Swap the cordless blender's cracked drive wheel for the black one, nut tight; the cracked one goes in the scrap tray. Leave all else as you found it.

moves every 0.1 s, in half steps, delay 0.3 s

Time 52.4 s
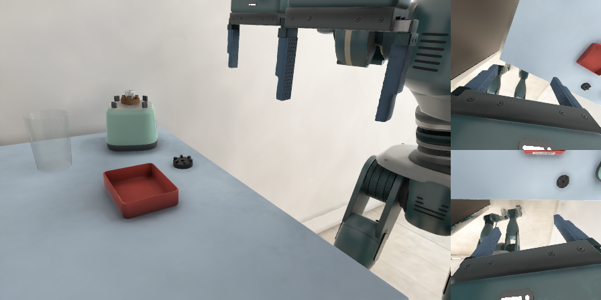C521 R518518410501600500427500568110e523460485 L532517340500600500427500568110e604468318

hold
R510490512500506500500
R523476530500516500494
R539460550500524500500
R551448563500532500492
R556442570500536500500e532540551
R557440572501536498497e555512551
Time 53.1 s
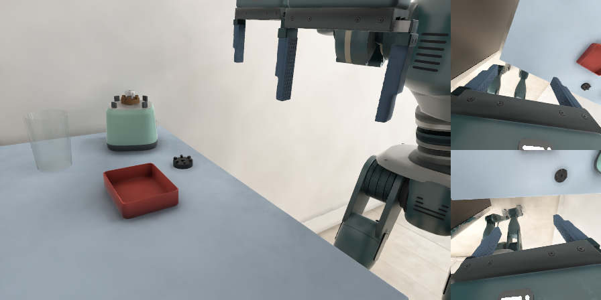C521 R521514414500600500432500574105e525462488 L532517340500600500427499568110e604468318

R557444572501538498500e595478556
R553450571503538499497e630458558
R539466568501538498500e630474550
R521490563500538500496e600508541
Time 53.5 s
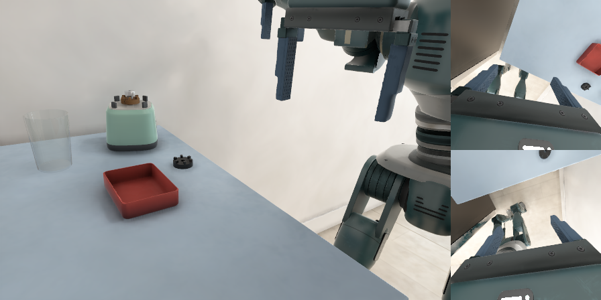C521 R533502428500600499453501588098e533470499 L532517340500600500427500568110e604468318

R499522558500538500500e570534534
R479550554501538498497e556538527
R463568549501538498500e550534521
R456580545502536501496e546528515
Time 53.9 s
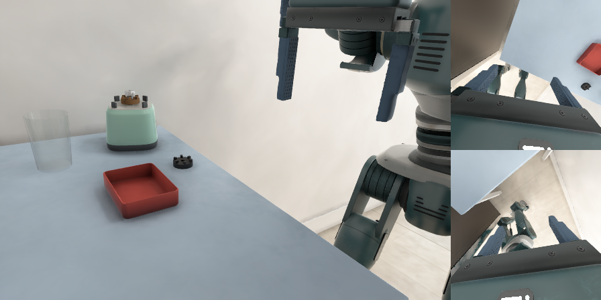C521 R539498444500600499484500599091e561469512 L532517340500600500427499568110e604469318

R452586545502536501500
R451588547502538501497
R453586543502538501500
R455582535502538501496
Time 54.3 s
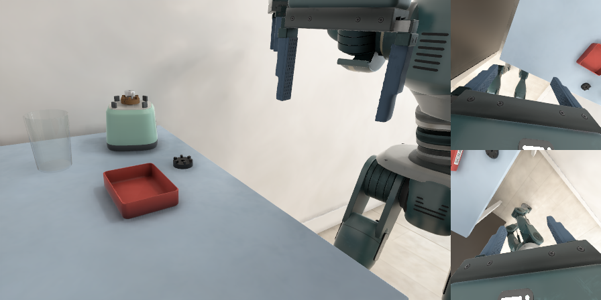C521 R532513453501600499508500600084e569474515 L532517340500600500427499568110e604468318

R458568516504538502500
R466552491503538504497
R476530460501536503500
R486512432500538500496
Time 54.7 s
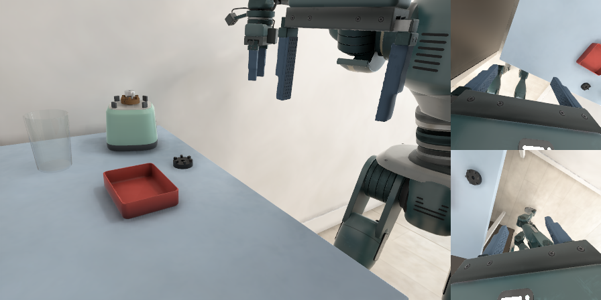C521 R522530460501600499536500593077e573476516 L532517340499600500427499568110e604469318

R492498410502538501500
R497490397501536503497
R500486392499536502500
R501484390498538499496
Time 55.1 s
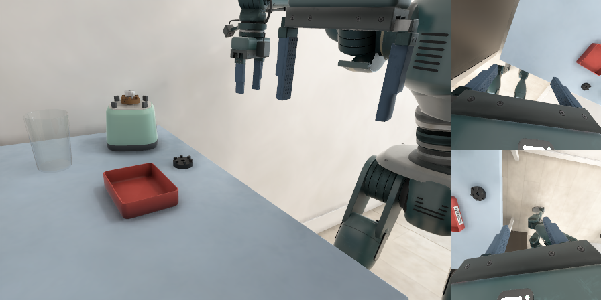C521 R518536450501600500560499580070e561474514 L532517340499600500427500568110e604468318

R499486394498538499500
R500488401500536500500
R502488402500534500497e385618379
R503488400498534499500e410596365
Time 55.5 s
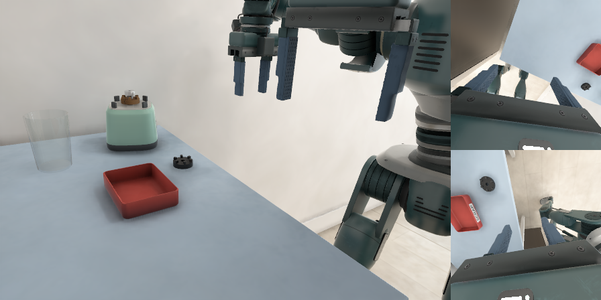C521 R518533427500600500579499561063e534480503 L532517340499600500427500568110e604468318

R502488404500532500500e436546376
R503490420500526500500e459516406
R501494446499518502500e478500439
R501498476e491498475
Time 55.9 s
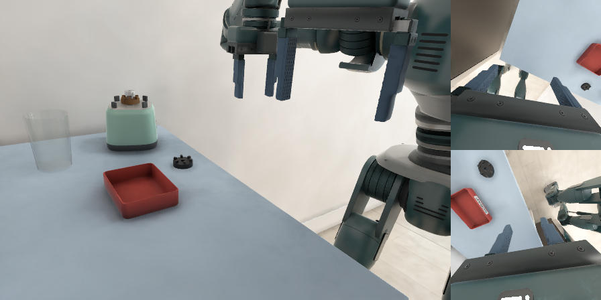C521 R518530406501600500592499538060e509502478 L532517340500600500427500568110e604468318

hold
R500500500500500500500
hold
hold
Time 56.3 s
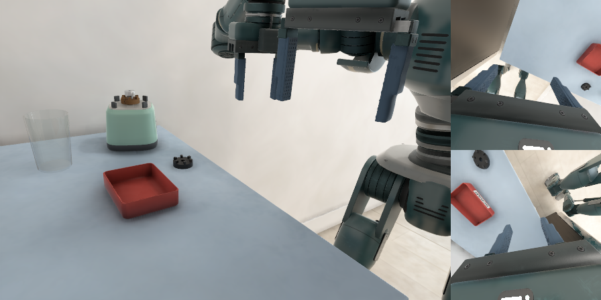C521 R519529397500600500596500528060e503504464 L532517340500600500427500568110e604469318

B500500499
R502500501 B502498493
B505495484
B508492474
B511490465
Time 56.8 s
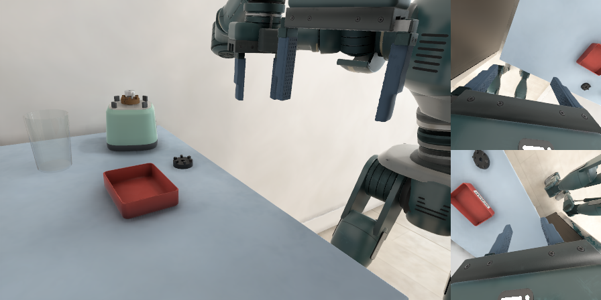C521 R518529397500600500596500528060e503504464 L532517340500600500427499568110e604469318

B513487456
B515485448
B517483440
B519481434
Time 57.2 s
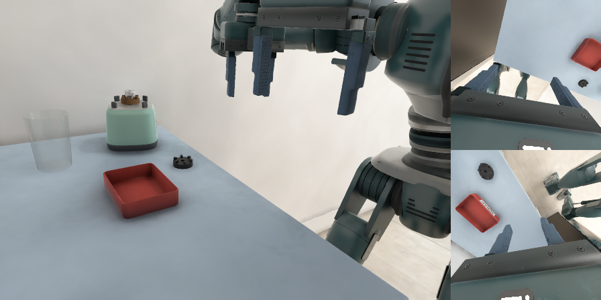C521 R513529406500600500598500519060e503504477 L520517348499600500433499574110e588469321

B521479429
B522478426
B522476422
B522475419
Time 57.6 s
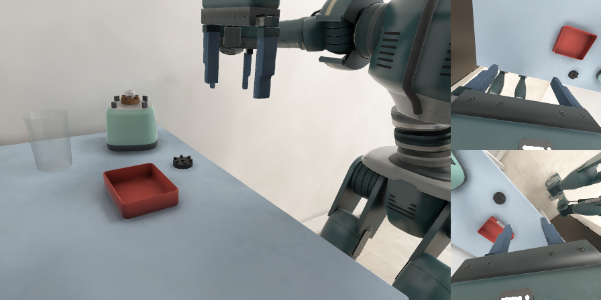C521 R503529427500600500600500501060e507504500 L500517369500600500448499585110e559469331

B523475418
B523476420
B523477421
R500500500 B522478424
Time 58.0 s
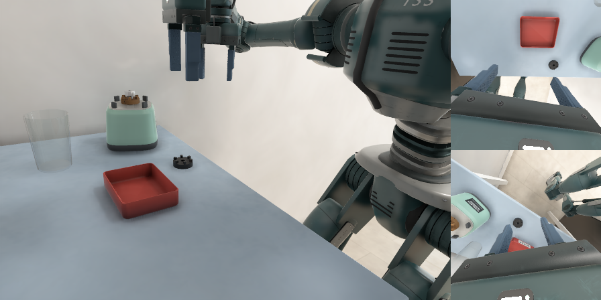C521 R496529457500600500597500477060e517504527 L479517401500600500470500595110e528469350

B520479427
B519479431
B518481438
B516484445
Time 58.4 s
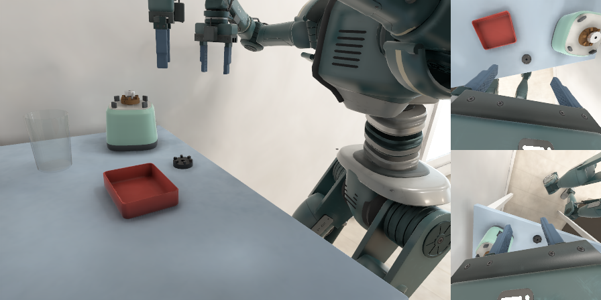C521 R496529484500600500590500457060e529504544 L468517432500600500490500599110e508469369

B514486452
B512489460
B509491469
B506494479
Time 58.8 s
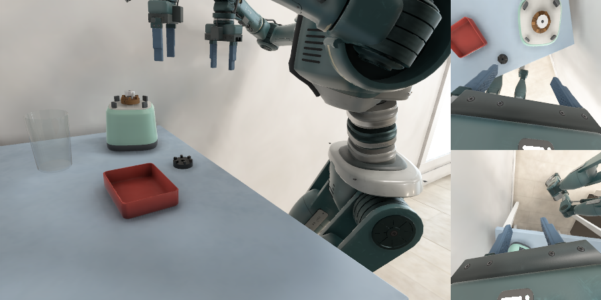C521 R501529508500600500581500441060e545504561 L463517463500600500509500600110e491469393

B504497488
hold
hold
hold
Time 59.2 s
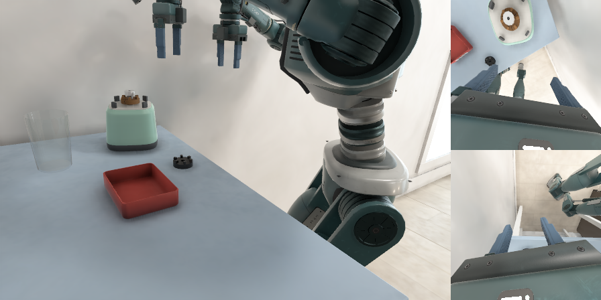C521 R505529520500600500574500433060e555504569 L464517479500600500519500598110e483469407

hold
hold
hold
hold
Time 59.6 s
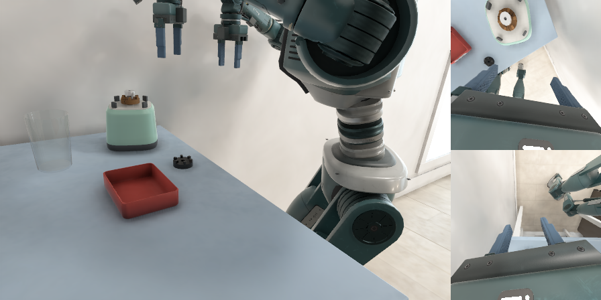C521 R505529520500600500574500433060e554504568 L464517479500600501520500598110e483469407

L509506473500500500495
R496500498 L521514443500500500487
R475500478e471494494 L529518418
R451500459e439486482 L536522404498500499491
R430502443e421476475 L537524398499500497500
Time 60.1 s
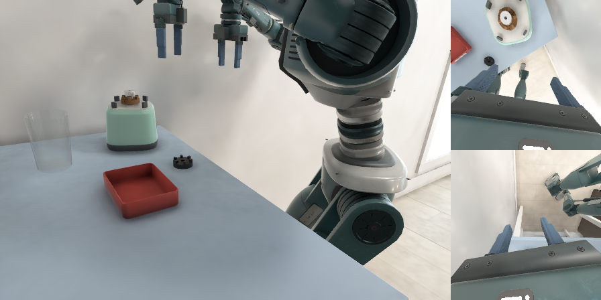C521 R505529520500600500574500433060e554504568 L465518476500600500520500598101e481468400

R418504432e409464462 L539526394499500497492
R413502428e410458456 L539526394
R412502427499500502500e419450449 L540522397498500499492
R413504428e424450442 L539524399
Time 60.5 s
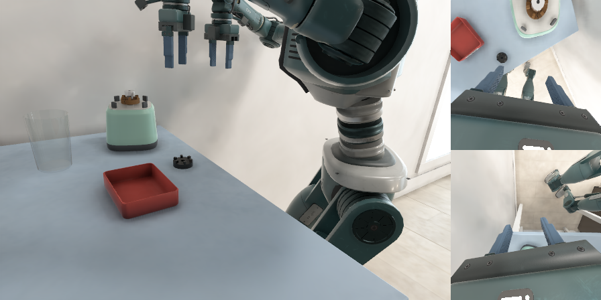C521 R496529513500600500574500433060e543501565 L471522458499600501520500598088e479468383

R413504430e426464434 L537522402499500497495
R412504427 L530518416
R413504428 L522514440
R413504430 L511508470
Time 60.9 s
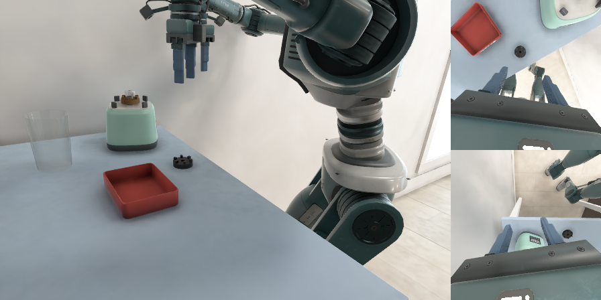C521 R478530497501600500574500433060e524491553 L480527436499600500520500598073e482469360

R413506430 L503502490
R415506429
R419504431
R433504443
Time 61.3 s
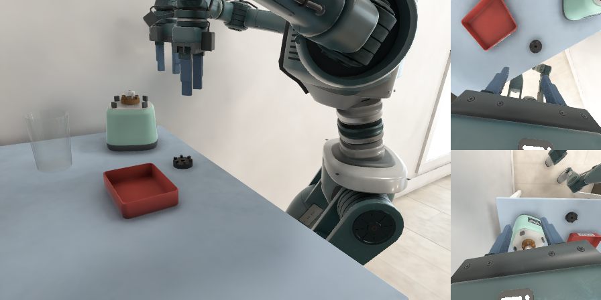C521 R459531481501600500574500433060e509488536 L485530422500600500520500598068e486472347

R451504459
R473502479
hold
hold
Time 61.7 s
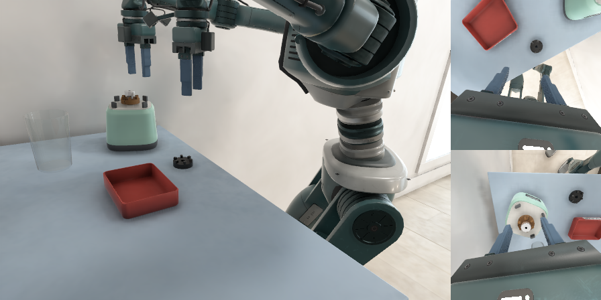C521 R442531467501600500574500433060e499487514 L484530422500600500520500598068e486472347

hold
R496520498500500500487
R495540497500500500482
R495546497
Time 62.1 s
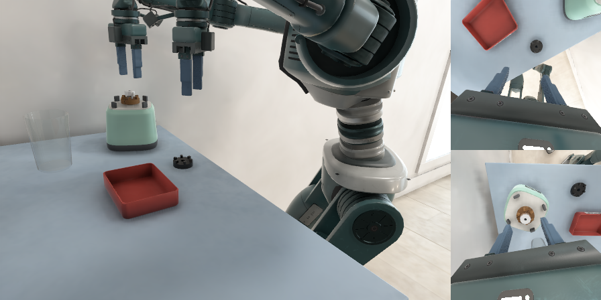C521 R438532464500600500574500433060e498487509 L485530422500600500520500598068e486472347

R496538500500500500487
R498534499
R500530500
R500518500
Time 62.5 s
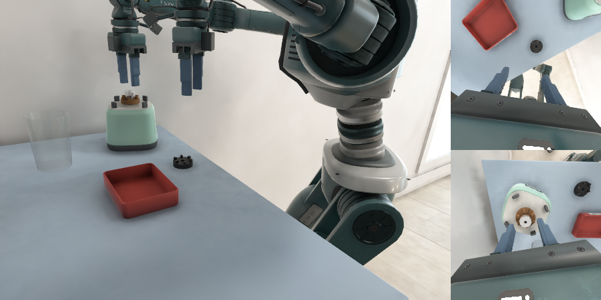C521 R438538464500600500574500433042e498490509 L484530422500600500520500598068e486472347

hold
hold
hold
hold
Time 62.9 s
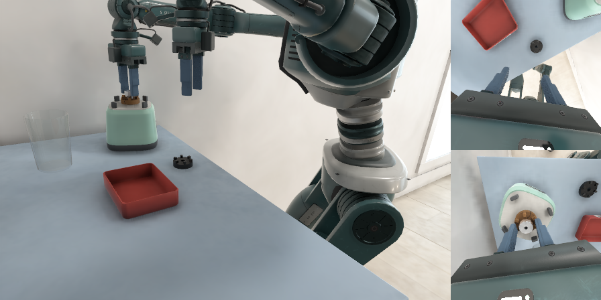C521 R437544464500600500574500433038e498493509 L484530422500600500520500598068e486472347

R501500498500500500462
hold
hold
hold
R503500499500494500500
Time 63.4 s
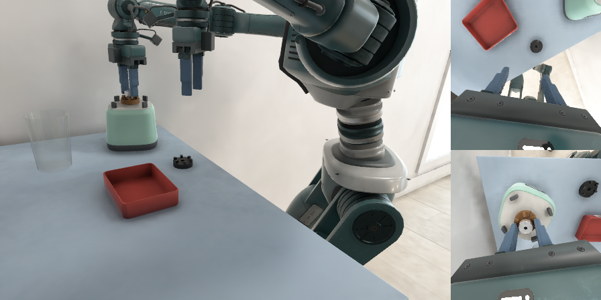C521 R437544464500600500574500433028e498493509 L485530422500600500520500598068e486472347

R503500499500456500500
R503500499498416499500
R501498498498396499500
R501498498498392499500
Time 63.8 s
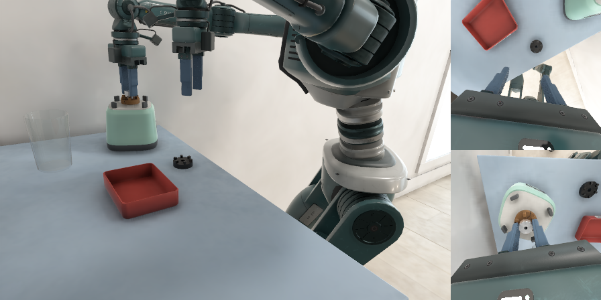C521 R437544464500600500577500437027e498493509 L484530422500600500520500598068e486472347

R501498498498392499500
R502498496498392499500
R502498496498392499500
R502498496499394497500
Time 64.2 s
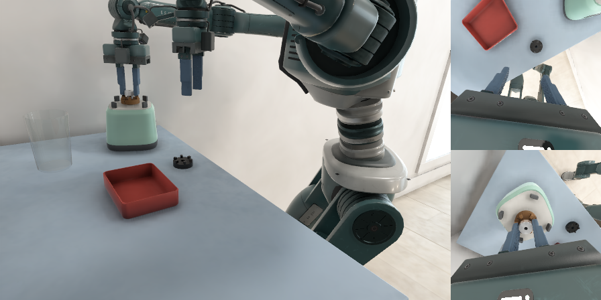C521 R437544464500600500599500515026e498493509 L484530422500600500520500598068e486472347

R504498497499394497500
R504498497499394497500
R504498497499392497500
R503498499501392498500
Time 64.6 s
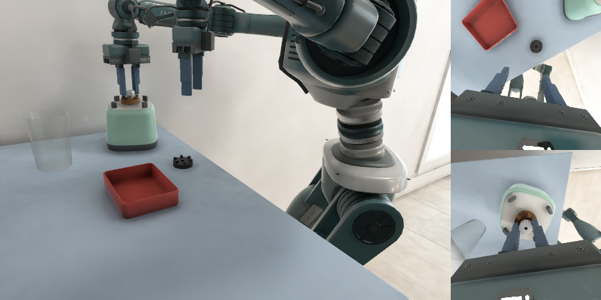C521 R437544464500600500567500575026e498493509 L484530422500600500520500598068e486472347

R503498499501394498500
R503498499501400498500
R503498499501436498500
R503498499501476498512
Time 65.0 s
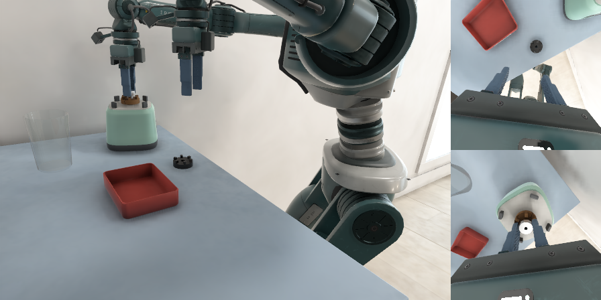C521 R437544464499600500494500600026e498493509 L484530422500600500520500598068e486472347

hold
hold
hold
hold
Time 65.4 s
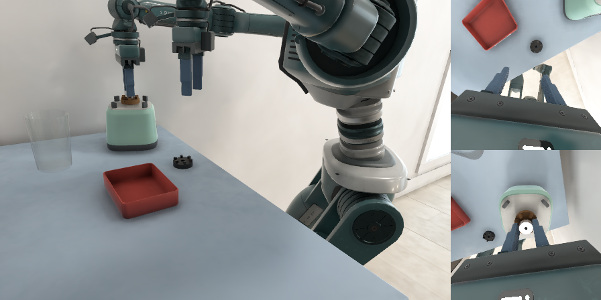C521 R437544464500600500458500591033e498493509 L484530422500600500520500598068e486472347

hold
R500500500500546500500
R500500500500592500500
R500500500500610500500
R500500500500610500500
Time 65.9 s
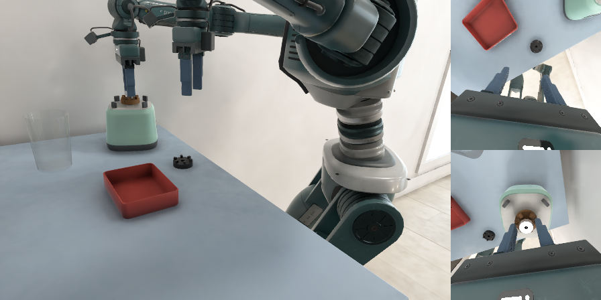C521 R438544464500600500461500592038e498493509 L485530422500600500520500598068e486472347

R500500500500610500500
R500500500500612500500
R500500500502612501500
R500500500502612501500
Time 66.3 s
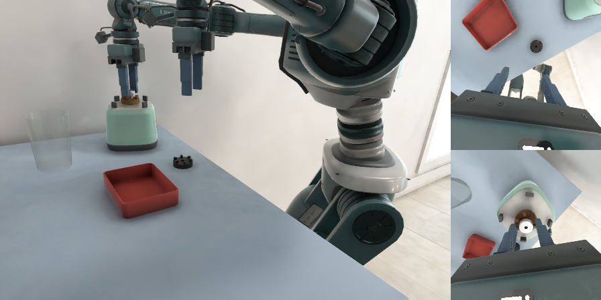C521 R438544464500600500530500595038e498493509 L485530422500600500520500598068e486472347

R500500500500612500500
R499500502499612502500
R499500502500610500500
R500500500500612500500
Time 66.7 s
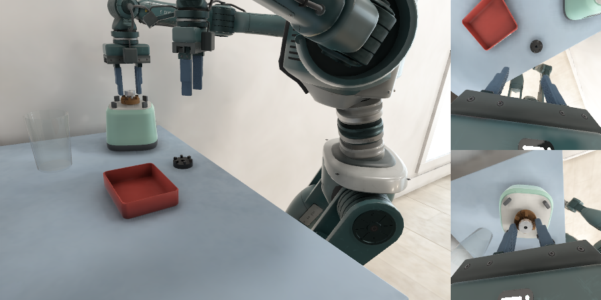C521 R438544464500600500591500542038e498493509 L485530422500600500520500598068e486472347

R500500500502612501500
R500500500502612501500
R500500500500612500500
R500500500500610500500
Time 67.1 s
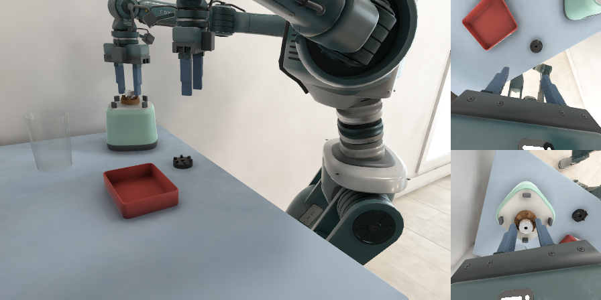C521 R437544464500600499588500452038e498493509 L485530422500600500520500598068e486472347

R500500500500610500500
R500500500500612500500
R500500500502612501500
R500500500502612501500
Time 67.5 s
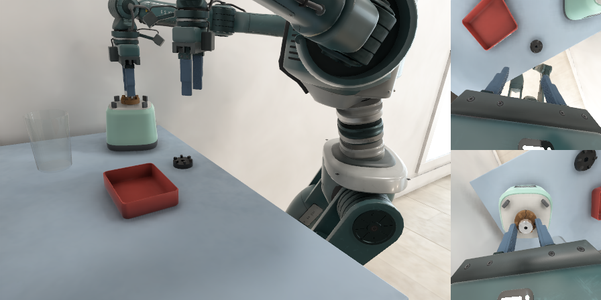C521 R437544464500600500533500406038e498493509 L485530422500600500520500598068e486472347

R500500500500612500500
R500500500500612500500
R499500502500610500500
R500500500500610500500
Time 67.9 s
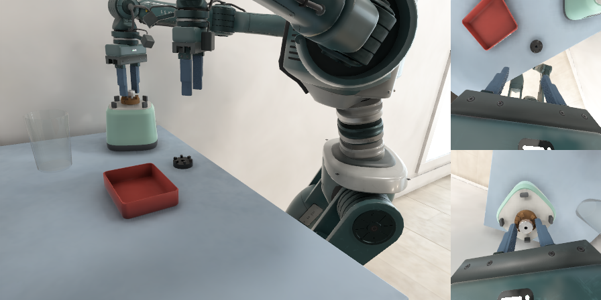C521 R437544464500600500444500417038e498493509 L485530422500600500520500598068e486472347

R500500500500612500500
R500500500502612501500
R500500500502610501500
R500500500500602500500
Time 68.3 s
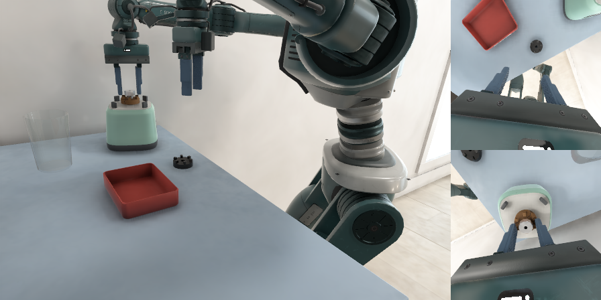C521 R437544464500600500401500486038e498493509 L485530422500600500520500598068e486472347

R500500500500566500500
R500500500500526500500
hold
R500500500500498500462
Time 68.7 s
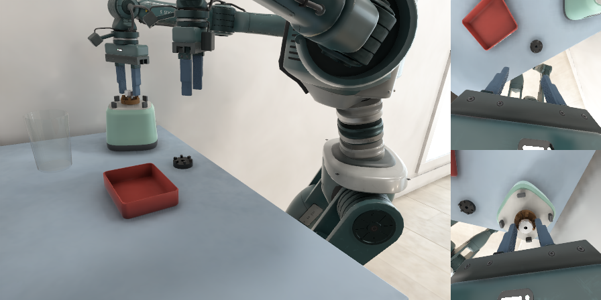C521 R437544464500600500415500553038e498493509 L485530422500600500520500598068e486472347

hold
hold
hold
R500500500500494500500
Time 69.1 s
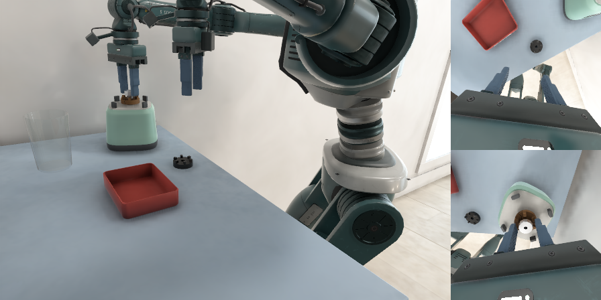C521 R437544464500600500422500562033e498493509 L485530422500600500520500598068e486472347

R500500500500454500500
R500500500500412500500
R500500500500394500500
R500500500498390499500
